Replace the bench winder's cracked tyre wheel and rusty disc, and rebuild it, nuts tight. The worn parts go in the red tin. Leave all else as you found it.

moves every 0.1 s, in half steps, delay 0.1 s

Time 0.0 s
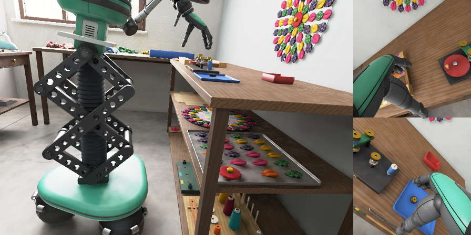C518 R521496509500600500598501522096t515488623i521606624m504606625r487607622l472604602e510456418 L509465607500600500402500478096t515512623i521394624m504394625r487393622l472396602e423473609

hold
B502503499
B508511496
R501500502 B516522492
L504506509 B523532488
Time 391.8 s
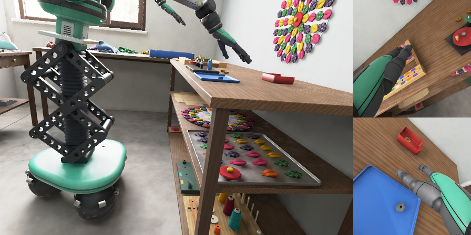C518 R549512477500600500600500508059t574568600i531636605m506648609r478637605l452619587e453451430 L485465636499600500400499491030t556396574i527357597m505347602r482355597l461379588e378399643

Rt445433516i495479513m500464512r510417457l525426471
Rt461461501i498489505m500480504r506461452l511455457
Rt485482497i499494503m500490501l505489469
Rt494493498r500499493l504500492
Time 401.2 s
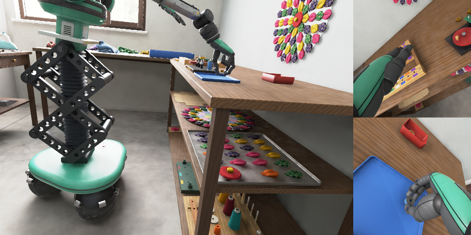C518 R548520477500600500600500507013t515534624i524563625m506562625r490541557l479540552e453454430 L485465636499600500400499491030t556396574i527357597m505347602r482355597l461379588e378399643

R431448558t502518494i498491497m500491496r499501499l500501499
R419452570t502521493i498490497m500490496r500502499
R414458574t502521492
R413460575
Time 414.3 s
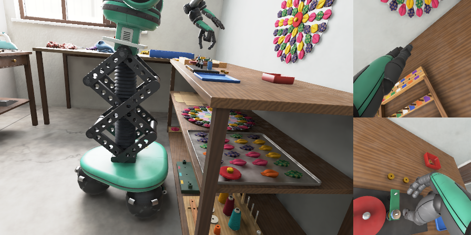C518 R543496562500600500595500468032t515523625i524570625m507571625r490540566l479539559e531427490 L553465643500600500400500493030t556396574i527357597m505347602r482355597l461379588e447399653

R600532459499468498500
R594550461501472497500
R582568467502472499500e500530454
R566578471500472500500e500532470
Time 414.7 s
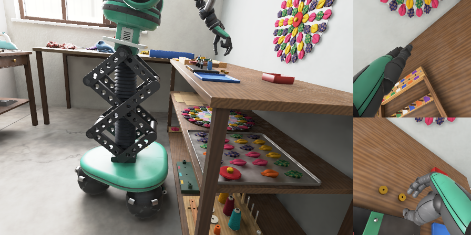C518 R563504553500600500600500491032t515523625i524571625m507571625r490540566l479539559e531430474 L553465643500600500400500493030t556396574i527357597m505347602r482355597l461379588e447399653

R542576482499478498500e501536482
R520562491501484497500e500530491
R506538498502490499500
hold
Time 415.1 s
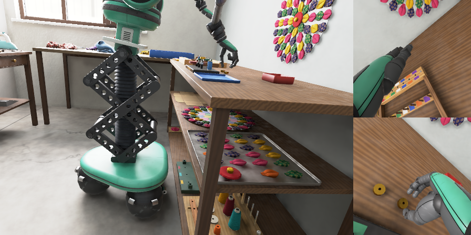C518 R571519550500600500600500506032t515523625i524571625m507571625r490540566l479539559e531437470 L553465643500600500400500493030t556396574i527357597m505347602r482355597l461379588e447399653

hold
hold
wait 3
R501500502
hold
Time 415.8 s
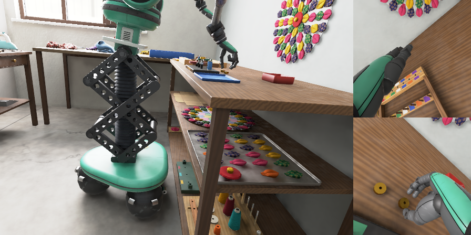C518 R571519550500600500600500507032t515523625i524571625m507571625r490540566l479539559e531438470 L553465643500600500400500493030t556396574i527357597m505347602r482355597l461379588e447399653

hold
hold
R500506500
R501512502
R501520502
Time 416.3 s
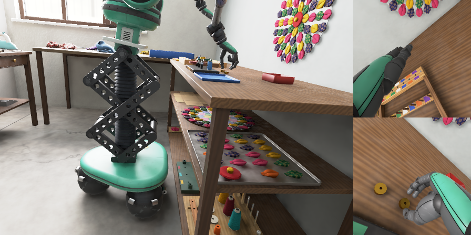C518 R572520550500600500600500507032t515523625i524571625m507571625r490540566l479539559e531438470 L553465643500600500400500493030t556396574i527357597m505347602r482355597l461379588e447399653

R500524500
R500522500
R500518500
R500512500
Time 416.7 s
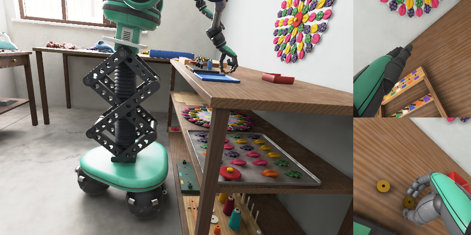C518 R572525550500600500600500507032t515523625i524571625m507571625r490540566l479539559e531441471 L553465643500600500400500493030t556396574i527357597m505347602r482355597l461379588e447399653

hold
hold
Rt501504500i500498500m500497500
Rt501507500i500496500m500495500
hold
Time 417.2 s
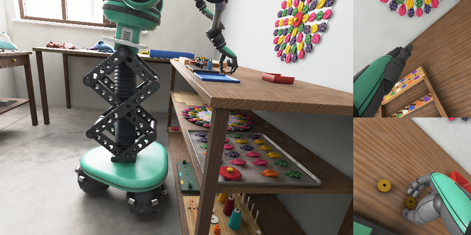C518 R572526550500600500600500507032t514523625i524570625m507570625r490540566l479539559e531442471 L553465643500600500400500493030t556396574i527357597m505347602r482355597l461379588e447399653

Rt501507499i500496500m500495500
Ri500496500m500496500
Rt500501499i500496500m500499500
Rt500508498i499499499m500497498r500500499l500500499
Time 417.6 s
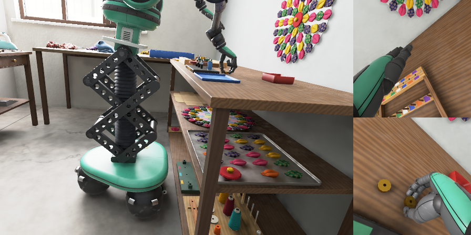C518 R572526551500600500600500507022t515528625i524565625m507565626r490540566l479539559e531442471 L553465643500600500400500493030t556396574i527357597m505347602r482355597l461379588e447399653

Rt501516496i499496498m499494497r500500497l500500497
Rt502522494i499494498m499491497l501500497
Rt502519494i499493498m499491497r500500497
Ri499492498m500490496r500500497l501501498
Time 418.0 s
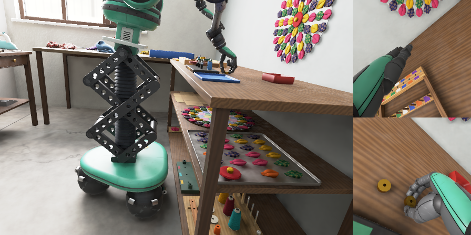C518 R572526551500600500600500507019t515530624i524564624m506565625r490540563l479539557e531442471 L553465643500600500400500493030t556396574i527357597m505347602r482355597l461379588e447399653

Rt501518494m500489496l501501498
Rr500500497l500500498
R500498500r500500497l500500498
R499486498
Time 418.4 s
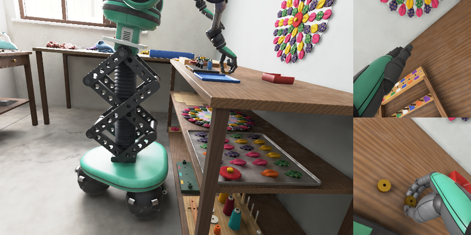C518 R572526550500600500600500507019t516531624i524564625m506565625r490540561l479540555e531442471 L553465643500600500400500493030t556396574i527357597m505347602r482355597l461379588e447399653

R500472500t500515495i499494498m500490496r500501497l500501498
R500464500t499512497i499495499m500492497l500501498e499476498
R498460501500498500500
R493448505500488500500i499496499r500501499l500501499
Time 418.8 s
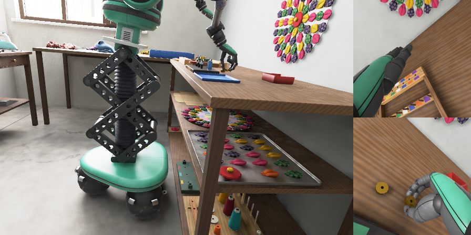C518 R572521550500600500600500507019t515530624i524564625m507565625r490541557l479541552e531439470 L553465643500600500400500493030t556396574i527357597m505347602r482355597l461379588e447399653

R483436512500476500500t501513496
R461426526500462500500e491458480
R436424543500452500500r499502499e491452489
R416442554500448500500
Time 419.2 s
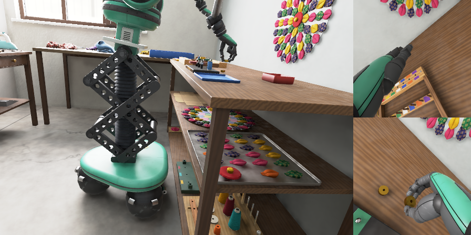C518 R567508553500600500597500524019t515530624i524564625m507565625r490542556l478542551e530432466 L553465643500600500400500493030t556396574i527357597m505347602r482355597l461379588e447399653

R410466559500446500500t501515496i499495499m499491497
R427498549500446500500t501517495i499494498m499490496
R452520534500450500500t501518494i499493498m499489496
R476526515500470500500e502510506
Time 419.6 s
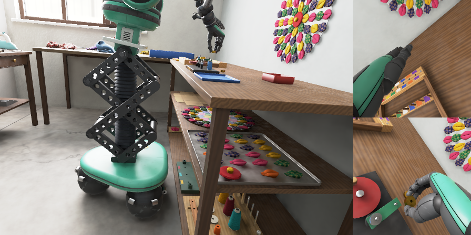C518 R550500565500600500580500560019t515530624i523564625m506565625r490543556l478542551e529428467 L553465643500600500400500493030t556396574i527357597m505347602r482355597l461379588e447399653

R493520503e502506504
Rt500515495i499494498m500490496e501504502
R500504500501500502500t500512497i499496499m500492497
hold
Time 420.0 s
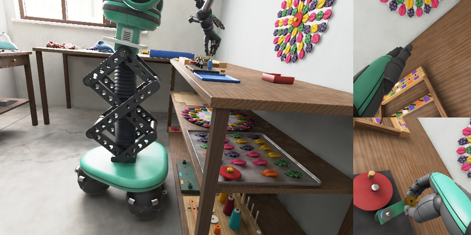C518 R547505567500600500571500570019t515531624i524563625m506565625r490543556l478542551e530429468 L553465643500600500400500493030t556396574i527357597m505347602r482355597l461379588e447399653

hold
R498502496
R497504497
R499504498
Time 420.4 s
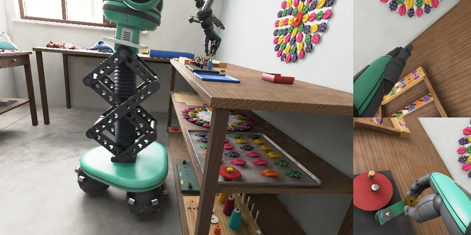C518 R547505567500600500571500571019t515530624i523564625m506565625r490543556l478542551e530430467 L553465643500600500400500493030t556396574i527357597m505347602r482355597l461379588e447399653

R502504499
R504504498
R502504499
R502504499
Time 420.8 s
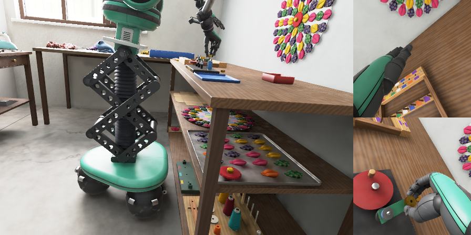C518 R547506567500600500571500571019t515530624i523564625m506565625r490543556l478542551e530430467 L553465643500600500400500493030t556396574i527357597m505347602r482355597l461379588e447399653

R500504500
R500506500
hold
R498502501
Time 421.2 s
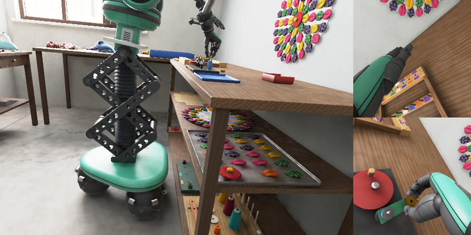C518 R547507567500600500571500571019t515530624i523564625m506565625r490543556l478542551e530431467 L553465643500600500400500493030t556396574i527357597m505347602r482355597l461379588e447399653

hold
hold
hold
hold
R502502499500538500500t499511497i500496499
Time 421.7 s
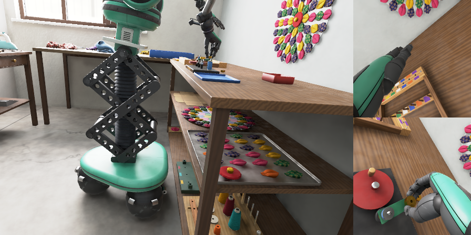C518 R547508567500600500571500570019t514530624i523564625m506565625r490543556l478542551e530431468 L553465643500600500400500493030t556396574i527357597m505347602r482355597l461379588e447399653

R504504498500578500500e510508552
R502502499500592500500
R502502499498588501500t500508498i500497499m500493498
R501500497498556501500t500503499i500499500m500498499
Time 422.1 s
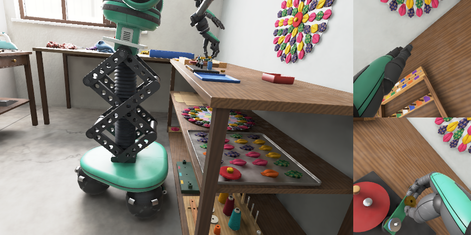C518 R548508567500600501597500524019t514530624i524563625m506565625r490543556l478542551e532433476 L553465643500600500400500493030t556396574i527357597m505347602r482355597l461379588e447399653

Rt501500500i500501500m500501500
Rt500499500i500502500m500501500
Rt500499500i499503500m500502500
Rt499498500i499503500m500502500
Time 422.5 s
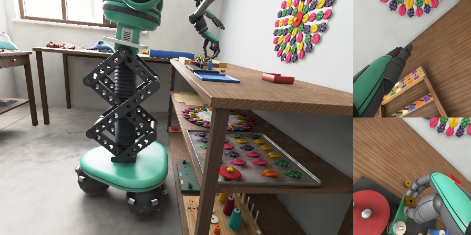C518 R548508566500600500600500508023t514528625i524565625m506567625r490543556l478542551e532435482 L553465643500600500400500493030t556396574i527357597m505347602r482355597l461379588e447399653

Rt500494500i500506500m500505500r500499501l500499501
Ri500506500m500504500r500499502l500500503
Rt501496500i500503500r500498506l500499504
R501498502r500499504l501497504
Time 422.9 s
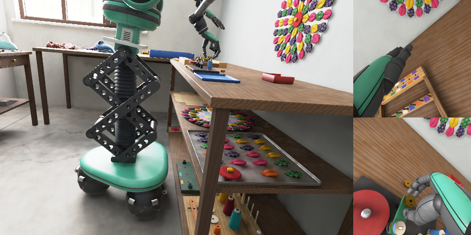C518 R548508566500600500600500508034t514523625i524572625m506571625r490542557l478541553e532435482 L553465643500600500400500493030t556396574i527357597m505347602r482355597l461379588e447399653

R514498513r500499507l501498505e499494513
R527500523
R531500521
R529498516r500500502l501500502
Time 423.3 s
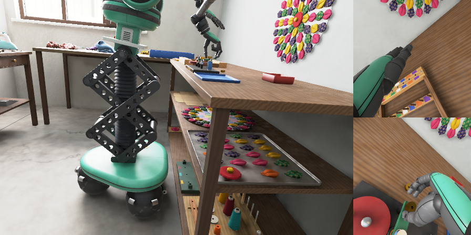C518 R551508570500600500600500509039t514517625i523571625m506572625r490541565l478539558e532434485 L553465643500600500400500493030t556396574i527357597m505347602r482355597l461379588e447399653

R529498503t501507499
R529500492t499508499
R525500483t498509499
R517500473t495508499
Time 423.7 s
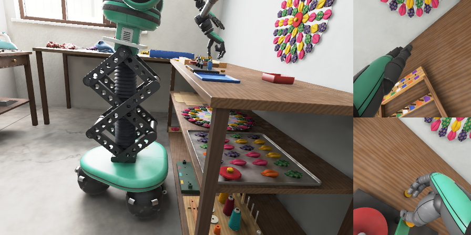C518 R557508571500600500600500509036t520521625i523571625m506572625r490541566l479539560e532435486 L553465643500600500400500493030t556396574i527357597m505347602r482355597l461379588e447399653

R505502467t493505499
R495502469t493500500
R483502475t494497500e498490481
R476500484t495494501
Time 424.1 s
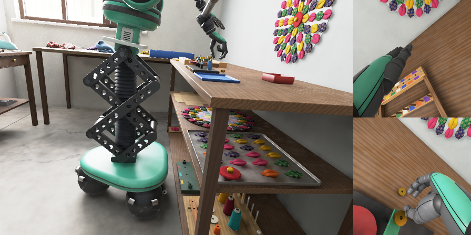C518 R558508565500600500600500508027t514530623i523571625m506572625r490541566l479539560e532435480 L554465643500600500400500493030t556396574i527357597m505347602r482355597l461379588e447399653

R472498497t498493501
R472500506500500500500t500491501
R477502517t502491501
R482500525t504492501
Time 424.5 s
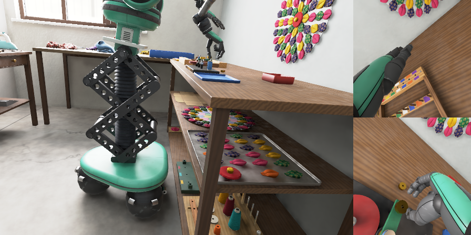C518 R553508564500600500600500508031t509525623i523571625m506572625r490541566l479539560e532434479 L553465643500600500400500493030t556396574i527357597m505347602r482355597l461379588e447399653

R493498529t507495501
R505498531t509498501
R516500526t509502501
R524500516t507505500
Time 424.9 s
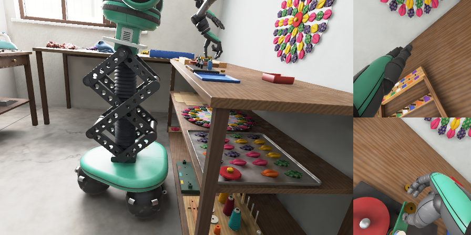C518 R552508570500600500600500509042t514515625i523571625m506572625r490541566l479539560e532435484 L553465643500600500400500493030t556396574i527357597m505347602r482355597l461379588e447399653

R528500503t503506500
R527498493t500507500
R521498482t498506500
R514500477t496505499e499492478
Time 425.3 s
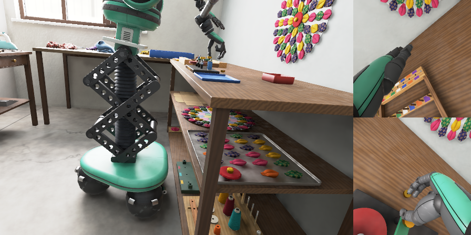C518 R557508570500600500600500508036t521520625i523571625m506572625r490541566l479539560e532436485 L553465643500600500400500493030t556396574i527357597m505347602r482355597l461379588e447399653

R505500472t493503499
R494500470t491500499
R483502475t491496500
R475502482t492493501
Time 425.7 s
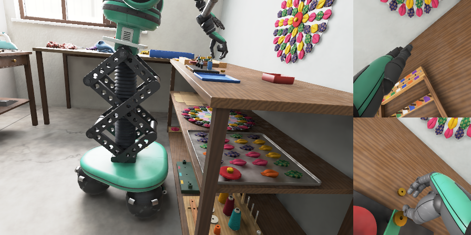C518 R558508565500600500600500508026t517530623i523571625m506572625r490541566l479539560e532434481 L554465643500600500400500493030t556396574i527357597m505347602r482355597l461379588e447399653

R470502496t495491501
R470500506t498490502
R475500517t501491501
R480500524t504492501
